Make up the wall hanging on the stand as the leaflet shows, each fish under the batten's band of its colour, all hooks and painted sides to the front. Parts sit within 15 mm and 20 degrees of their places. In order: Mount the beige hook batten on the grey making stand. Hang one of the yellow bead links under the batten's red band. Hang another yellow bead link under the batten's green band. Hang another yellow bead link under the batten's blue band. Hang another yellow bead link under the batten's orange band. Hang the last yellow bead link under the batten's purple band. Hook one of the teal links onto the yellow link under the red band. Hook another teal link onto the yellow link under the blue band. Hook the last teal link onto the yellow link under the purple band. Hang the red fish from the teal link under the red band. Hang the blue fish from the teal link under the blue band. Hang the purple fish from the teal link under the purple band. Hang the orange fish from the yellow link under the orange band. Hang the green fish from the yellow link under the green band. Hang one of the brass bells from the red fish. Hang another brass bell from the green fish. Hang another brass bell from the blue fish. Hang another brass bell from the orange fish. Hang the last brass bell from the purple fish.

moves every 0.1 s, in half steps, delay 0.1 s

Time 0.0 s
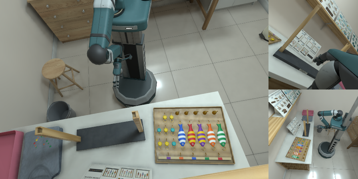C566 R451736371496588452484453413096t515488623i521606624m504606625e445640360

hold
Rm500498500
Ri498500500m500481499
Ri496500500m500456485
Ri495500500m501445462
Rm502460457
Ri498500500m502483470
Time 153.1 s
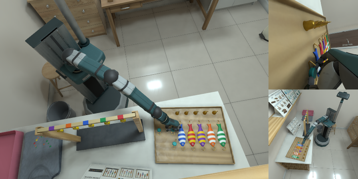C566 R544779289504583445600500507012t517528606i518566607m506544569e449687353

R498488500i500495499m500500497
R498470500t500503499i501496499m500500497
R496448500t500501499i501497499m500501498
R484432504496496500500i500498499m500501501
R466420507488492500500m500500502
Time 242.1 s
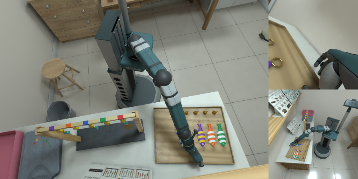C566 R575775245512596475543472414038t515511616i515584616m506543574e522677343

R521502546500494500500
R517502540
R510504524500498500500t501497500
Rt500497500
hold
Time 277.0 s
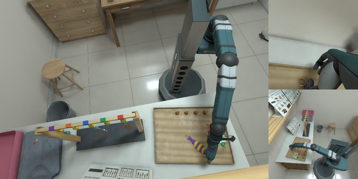C566 R596764251524596487452500412019t516523606i517570608m506543574e607676364

R514538494502494504500
R514554494502494504500
R508554496500496502500
R504546500500498502500
R502534500
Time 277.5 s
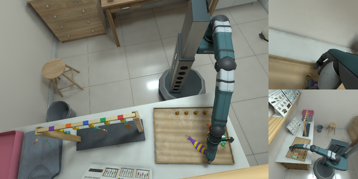C566 R599774250522597489455500411019t516523606i517570608m506543574e608686363

R502524500
R500516498
R500510500500500500500
hold
hold
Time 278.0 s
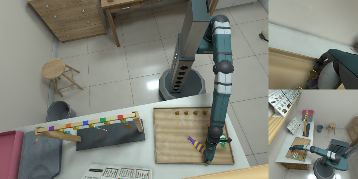C566 R599780250522597489456500410019t516523606i517570608m506543574e608692362

Rt501504500i500495500
hold
Ri501495500
Rt500503500i500495500
Ri500495500
Rt500503500i500495500
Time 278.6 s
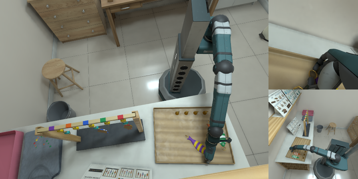C566 R599780250522597489456500410012t517527606i518564608m506543574e608692362

Rt500499500i500499499
Rt500502499i500498498m500500498
Rm500500497
Rt500503499i500496499m500500497
Rm500500497
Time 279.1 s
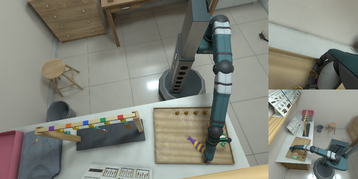C566 R599780250522597489456500410010t518528606i518563607m506543572e608692362

Ri501496499m500500497
Rm500500497
hold
R496496496498504498500
R490488492494508494500i500495498m500501498
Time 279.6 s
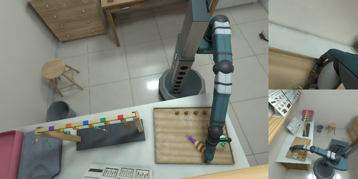C566 R599780250522597489456500410009t518529606i518563608m506544568e608692362

R484480486490514492500
R480472484488518490500i501496498m500501498
R472464482484520486500t499500500i501497499m500500499
R466458481480524484500m500500501
R462452485476524484500
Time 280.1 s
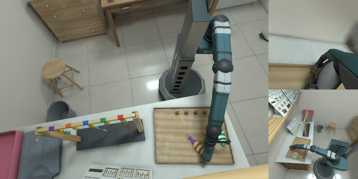C566 R595775247527594479446497416010t518529606i518563608m506545566e606689363

R464452489476524484500t500501499i500498499m500499502
R464450495474522484500
R464452501472520484500
R466452507470518485500
R468452511470518485500
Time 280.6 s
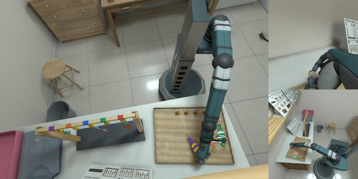C566 R586762243533582453428489431010t517528606i518562608m506544567e603678365

R468452517468516485500
R470452523466514485500
R473454530466512487500
R475456534466512487500
R475460538466510487500
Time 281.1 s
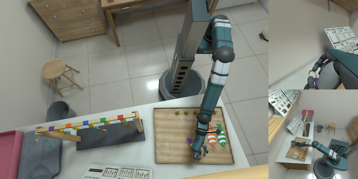C566 R578748247533560427417480447010t518528606i518562608m506543567e600668368

R477464542464510489500
R479468548462508489500
R481472550462506489500i500497499
R481476552464506489500m500501499
R483476556464504489500t500502499
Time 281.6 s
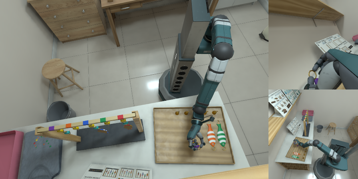C566 R571736259530526408411473464010t518529606i518562608m506543567e597664370

R485472558462502491500
R485466558462502491500
R487454560464500491500
R491442564470500493500
R505444574482500496500
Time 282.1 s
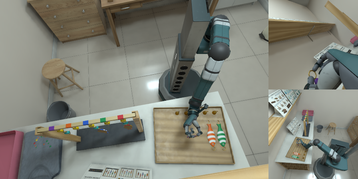C566 R567727273528496404408470475010t518529606i518562608m506544567e593664371

R519454582496500500500
R529468578502500502500
R531478569504500502500
R527486550
R521490536502498500500
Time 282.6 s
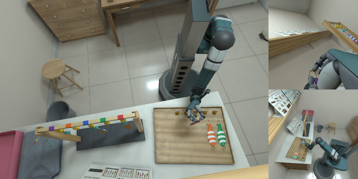C566 R571715293527487405407470478010t518529606i518563608m506544567e594649378

R514496518
Rt499500499i500498499
Rm500499501
hold
Rt500501499
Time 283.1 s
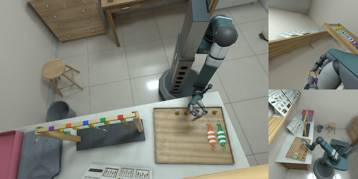C566 R575713300527488405407470477010t517529606i518562608m506544567e595646380

hold
B498500500
B493500499
R498500502 B485500496
B476500494
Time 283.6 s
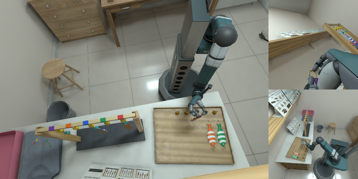C566 R574713300527488405407470477009t517529606i518562608m506543567e594646380

B468500491
B460500489
B453501487
R498498500502500500500 B447501486
B442501486
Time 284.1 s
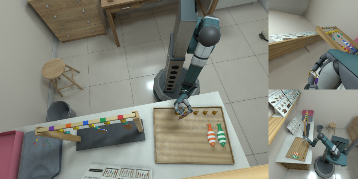C566 R554713303525488404407470480009t517529606i518562608m506543567e574646382

B437501486
B432501483
B430501483
B429501482
R502500500 B428501481
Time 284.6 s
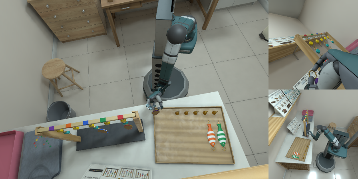C566 R513713310519489402406470485009t517529606i518562608m506543567e536646388

B428501481
B428501482
B430501482
B433501483
B438501484
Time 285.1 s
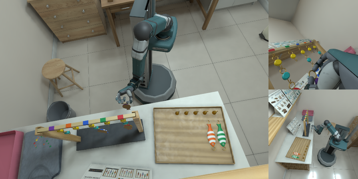C566 R461713322512489401405470492009t517529606i518562608m506543567e495646397

B443501486
B449501487
B455501489
B462501491
B470500494
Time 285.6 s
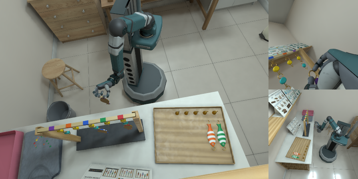C566 R425713333506489401405470497009t517529606i518562608m506543567e463646406

B478500496
B486500497
hold
hold
hold
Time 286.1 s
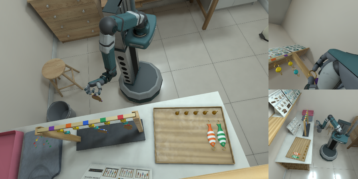C566 R413713337505489401405470499009t517529606i518563608m506543567e452646410

hold
hold
R490496482502500500500
R479492464504500498500
R465488445506500498500
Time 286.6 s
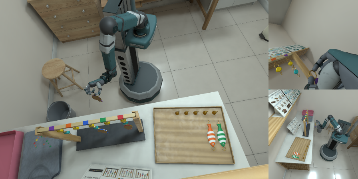C566 R413713336505489401405470499009t517529606i518562608m506543567e452646410

R455484433508500498500
R449482423510502496500
R447482419512502496500
R445482419512502496500
R445482419512502496500t501501499
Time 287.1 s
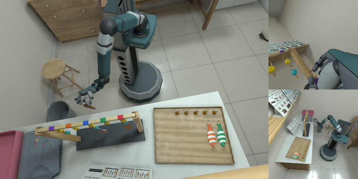C566 R401709317504496400404473497009t517529606i518563608m506543567e452647409

R447482419510500496500i501497499
R455484421510500496500m500501499
R467488429508500498500
R479492438506498498500
R491496452
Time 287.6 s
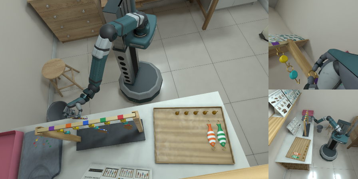C566 R390706298505503400403476495010t518529606i518562608m506544567e450655405

R499498464502498500500
R500500480
Ri500498499
Rm500499501
hold
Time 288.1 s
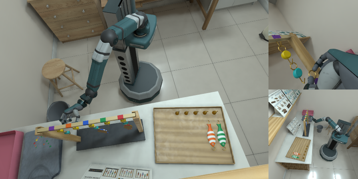C566 R388705288507506400403476492010t518529606i518562608m506544567e450660402

R500498500t499501500
R500500496494500502500
R502500492486500506500
R504504488482498510500
R504504484480498510500
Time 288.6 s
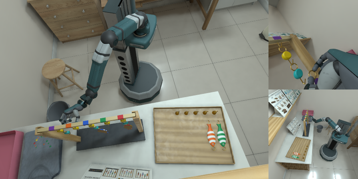C566 R388705287507501400404474493009t517529606i518562608m506543567e449663401

R504504478482498508500
R504502472486498506500
R504500474492498504500
R504502480498498500500
R502504484
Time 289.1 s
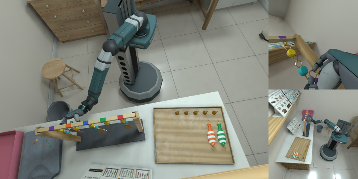C566 R389705281509489401406467495009t517529606i518562608m506543567e449676397

R502508486500498500500
R502510488
R502512492
R500514494
R500514496
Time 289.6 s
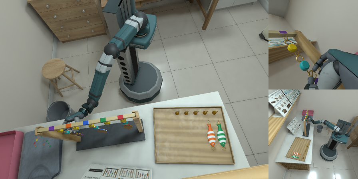C566 R390707277511488401406467494009t517529606i518562608m506543567e449682396

R500510498
hold
hold
Ri500499500
R500500500t499500500i500499500
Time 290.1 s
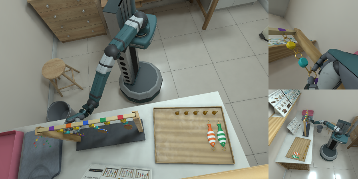C566 R390709276511488401406467494009t517529606i518562608m506543567e449684396

R500500500t500498500i500502500
Rt500495500i500505500
Rt499490501i498513499m500500502
Rt499491500m500500504
Rt499495500m500500505
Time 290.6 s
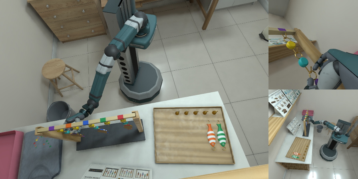C566 R390709276511489401406467494018t517523607i517568608m506543568e449684396

Ri500502500m500500504
R500500506
R502502514
R499504530500502500500m500500501
R497504546500504500500
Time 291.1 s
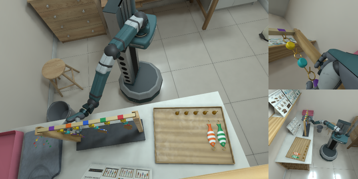C566 R390710277510489401406467494026t516518607i516575607m506543573e449683396

R501508564500504500500
R511510580504504500500
R529512584510504500500
R551514581516502502500
R569516573520500502500
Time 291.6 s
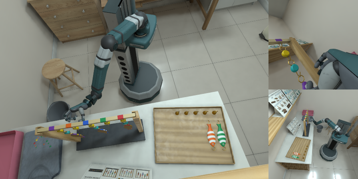C566 R392712296506492401406467497026t516518607i516575607m506543574e448666401

R581516567522498502500
R585514563524496502500
R585516561526494502500
R583516561524494502500
R581516563524494502500
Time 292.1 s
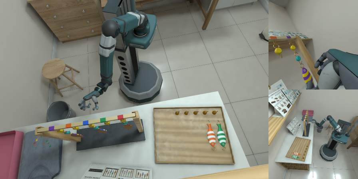C566 R412717314508513401406468488026t516518607i516575607m506543574e456646407

R573514559524494502500
R563512551520494502500
R551512541516494502500
R539510531514496502500
R528506520508496502500
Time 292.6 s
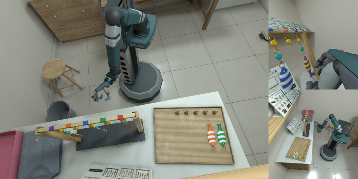C566 R429722329512531406407469478026t516518607i516575607m506543574e463635414

R514502508504498500500
hold
R502500498
hold
hold
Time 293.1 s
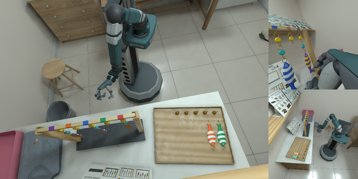C566 R432723331513535407408470475026t516518607i516575607m506543574e464633415

B500500501
B505500510
B514500525
R504500498 B525501542
R506500498 B533502556
R504500500 B537502565
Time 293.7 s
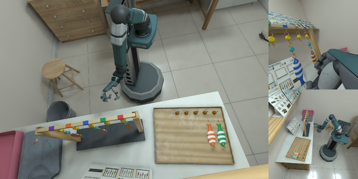C566 R447723327519535408410470469026t516518607i516575607m506543574e474633413

B539502568
B538502566
B534502560
B527501547
B518501530
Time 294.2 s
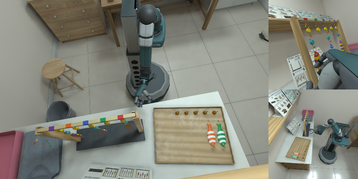C566 R503723320541535416420470449026t516518607i516575607m506543574e507633410

R496498500 B509500513
R496500500 B506500501
B510500495
R502500500 B518500493
B526500492
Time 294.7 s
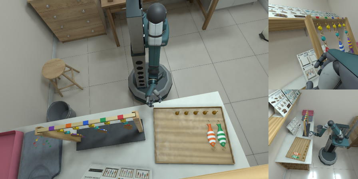C566 R515723321545535418422470445026t516518607i516575607m506543574e517633410

B534500490
B541500488
B547500486
B553499484
B558499483
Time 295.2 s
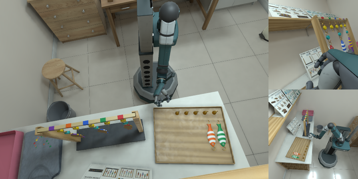C566 R528723321542535416420470447026t516518607i516575607m506543574e534633410

B563499483
B567499482
B570499480
B572499480
B573499479
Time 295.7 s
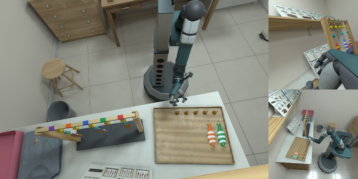C566 R553723320536535414417470453026t516518607i516575607m506543574e564633409

B573499479
R498500500 B573499479
B571499479
B569498480
B566499481
